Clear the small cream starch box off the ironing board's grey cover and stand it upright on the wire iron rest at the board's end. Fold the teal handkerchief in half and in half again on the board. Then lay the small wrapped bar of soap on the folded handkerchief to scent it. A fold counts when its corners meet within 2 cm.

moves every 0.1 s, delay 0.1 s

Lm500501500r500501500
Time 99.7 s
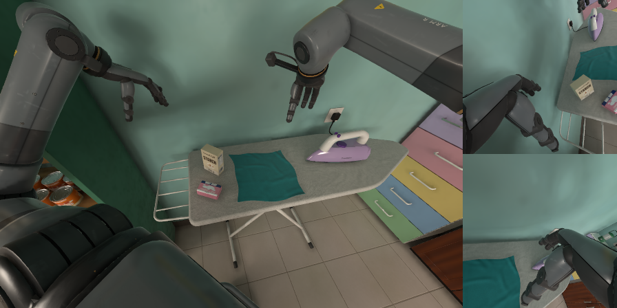C543 R553562367500600500555500583096t517487622i529606624m506607625r482607621e585528271 L435558362499600500446499416096t517513622i529394623m506393625r482393621e388572288

L504503500t500495502i499506501m500506500r501506500
L510507500t500489502i499511501m500512500r501512500
L520513501500499500500i499511501m500512500r501512500
L529519502t500489500i499511500m500512500r501512500
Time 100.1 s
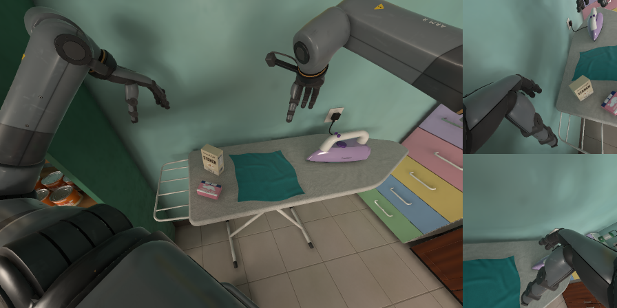C543 R553562368500600500555500583096t517487622i529606624m506607625r482607621e585528271 L438560363499600500446499416086t517505624i528403625m506402625r483402621e388572288

L535524503500499500500t500491500i500505500m500505500r500505500
L539527503500499500500t500497500i500504500m500505500r500505500
L540528503500498500500t500499500i500501500m500501500r500502500
L539528503t500494500i500504500m500503500
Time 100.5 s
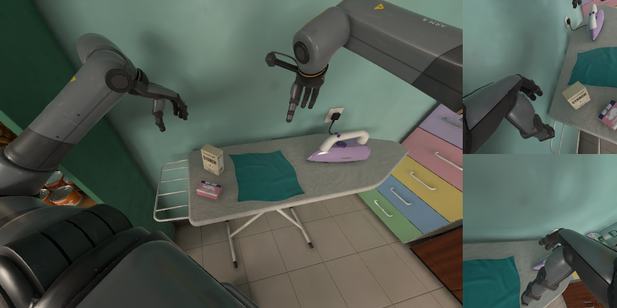C543 R553562368500600500555500583096t517487622i529606624m506607625r482607621e585528271 L453571364498600499447499415070t517497624i527410625m506410625r484411621e388571289

L539529503500499499500t500499500i500502500m500501500
L539530503500499499500t500496500i500503500m500502500e500484509
L536529503501498499500t500501500i500499500m500501500
L534528502i500499500m500501500
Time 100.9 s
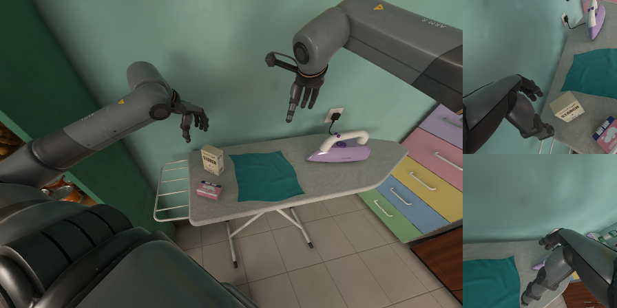C543 R553562368500600500555500583096t517487622i529606624m506607625r482607621e585528271 L470584365499600499449498414064t517493624i527413625m506412625r484411621e389566293

L527523501m500499500
L518516501500499500500
L510509501
hold
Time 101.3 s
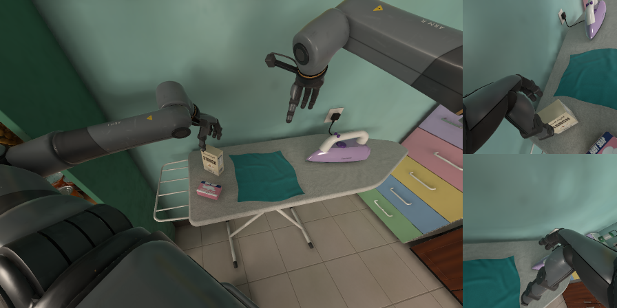C543 R553562368500600500555500583096t517487622i529606624m506607625r482607621e585528271 L480593366498600499451498413066t517494624i527412625m506412625r484411621e391558299

hold
hold
hold
L502508500
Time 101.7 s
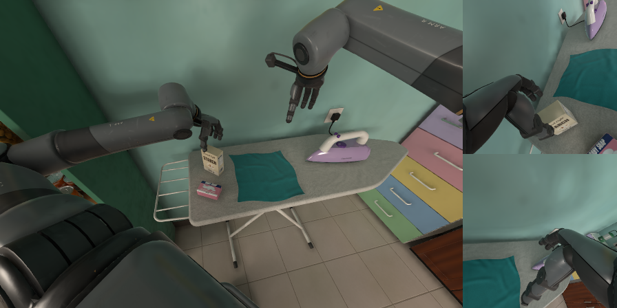C543 R553562368500600500555500583096t517487622i529606624m506607625r482607621e585528271 L481593366499600500451499413066t517494624i527412625m506412625r484411621e391558299

L503517501500501500500
L502526501
L500531500
L499527499e499500498
